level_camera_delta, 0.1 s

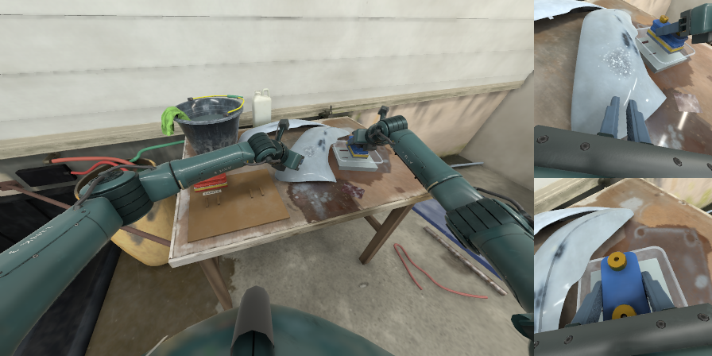R 367 352 640, 6 65 76, 100 1 -8, 55. L 104 347 511, 57 57 59, 72 0 -69, 12. Base. Camera 435, 0 64 77, 100 0 0

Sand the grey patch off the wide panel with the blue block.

R500490500500500500485 L500500500 B500500500
